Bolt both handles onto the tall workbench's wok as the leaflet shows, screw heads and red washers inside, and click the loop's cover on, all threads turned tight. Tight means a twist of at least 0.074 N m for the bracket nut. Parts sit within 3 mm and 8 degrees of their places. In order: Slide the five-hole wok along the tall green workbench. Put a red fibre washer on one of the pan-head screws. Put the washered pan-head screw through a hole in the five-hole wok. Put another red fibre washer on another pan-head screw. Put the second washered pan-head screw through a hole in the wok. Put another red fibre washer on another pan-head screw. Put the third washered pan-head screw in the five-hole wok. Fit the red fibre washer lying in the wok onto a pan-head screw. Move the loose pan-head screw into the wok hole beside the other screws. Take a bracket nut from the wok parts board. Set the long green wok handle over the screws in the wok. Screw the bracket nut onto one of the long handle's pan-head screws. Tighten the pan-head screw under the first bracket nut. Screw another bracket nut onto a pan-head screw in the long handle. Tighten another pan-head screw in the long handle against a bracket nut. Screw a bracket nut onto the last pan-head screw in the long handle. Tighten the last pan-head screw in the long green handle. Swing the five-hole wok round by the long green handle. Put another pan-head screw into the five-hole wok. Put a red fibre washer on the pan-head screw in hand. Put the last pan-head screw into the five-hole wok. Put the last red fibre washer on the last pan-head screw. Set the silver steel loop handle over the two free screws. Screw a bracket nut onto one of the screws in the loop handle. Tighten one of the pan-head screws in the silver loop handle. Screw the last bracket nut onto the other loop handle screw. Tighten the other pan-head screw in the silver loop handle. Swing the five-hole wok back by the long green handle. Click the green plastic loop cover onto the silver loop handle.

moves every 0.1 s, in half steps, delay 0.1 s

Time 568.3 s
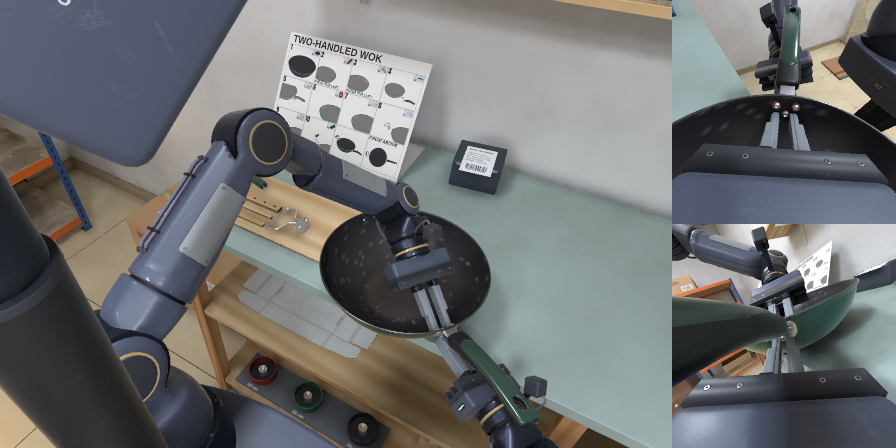C542 R542670367456493589585529545007e595628257 L542669370530555422409491459014e467589391

L496498499
L498498500498498502500
L498500498
hold
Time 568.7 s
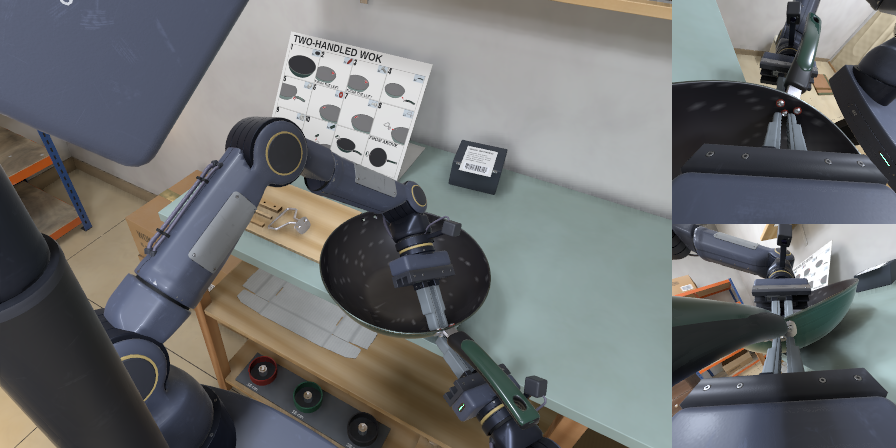C542 R542670367456493589585529544007e595628257 L541669370524553419419465453008e471590390

hold
hold
L500500498
L499500496
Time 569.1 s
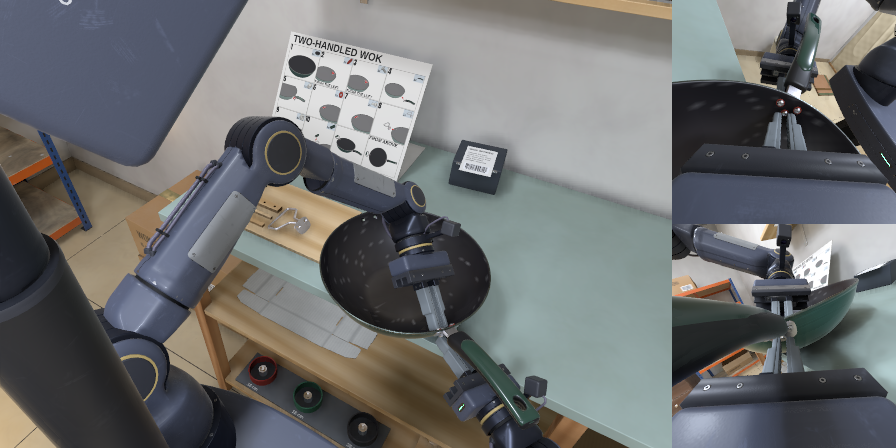C542 R542670367456493589585529544007e595628257 L541669370524553419419465453008e470590390

L499500494
R496498503 L501500494
hold
L499502494500500500497
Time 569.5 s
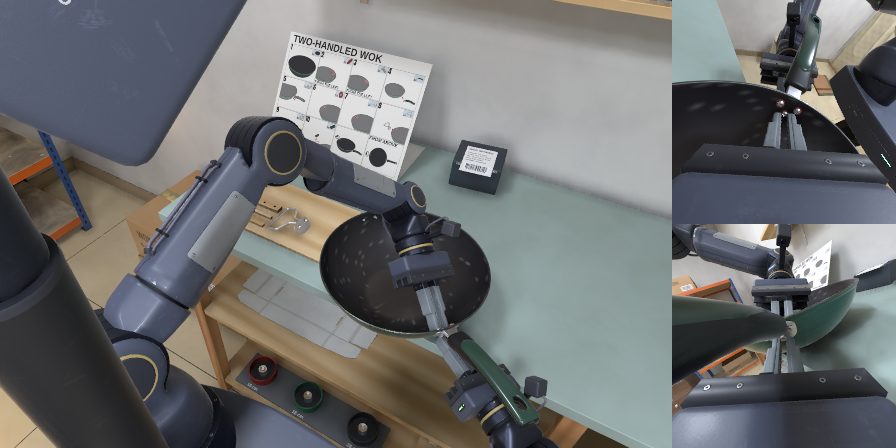C542 R542670367456493589585529544007e595628257 L541669370524553419419465453009e470590390

hold
hold
L499500496500500500504
hold
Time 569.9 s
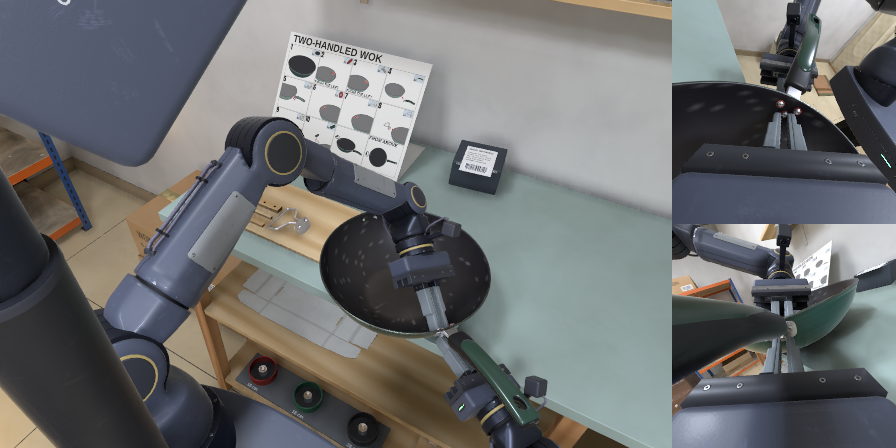C542 R542670367456493589585529545007e595628257 L541669370524553419419465453008e471590390

hold
L499502496503502493500
L502502498516514463500
L504502497530528428500
L504500499537536410500
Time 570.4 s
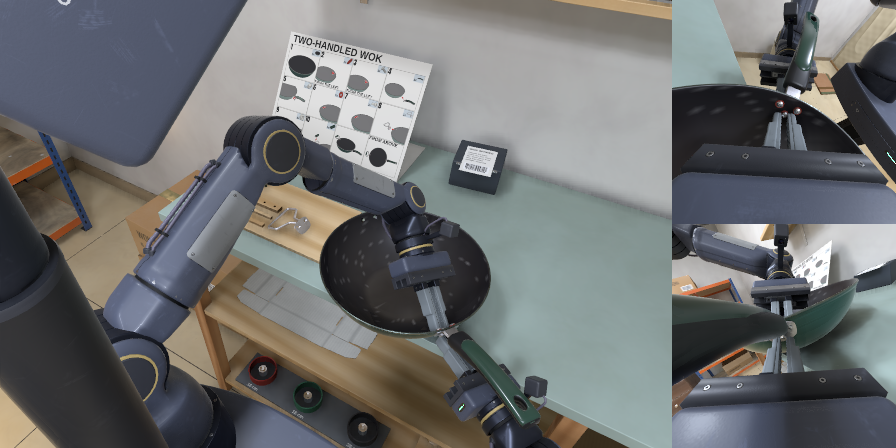C542 R542670367456493589585529544007e595628257 L541669370526554420414475455008e469590390

L504500497537536410500
L502500498524524441500
L499500496510510476500
L499500496
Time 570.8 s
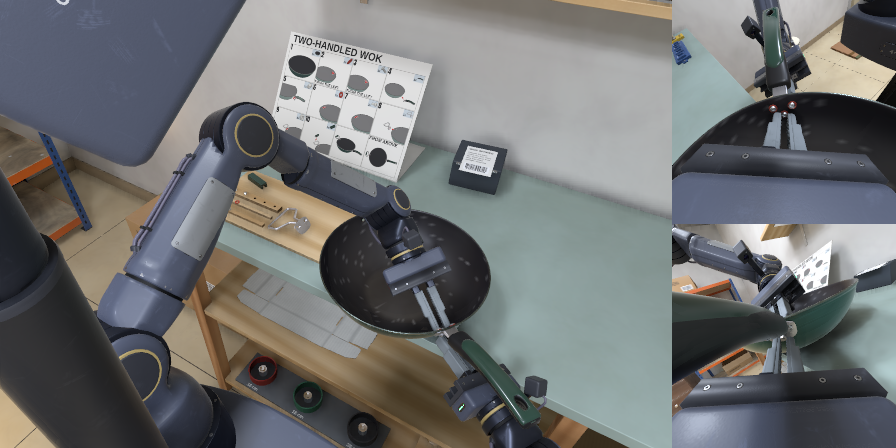C542 R542670367456493589585529545007e595628257 L542669370540553425409533475008e460589395

hold
L499500496500500500510
L499500496500500500505
R496498501
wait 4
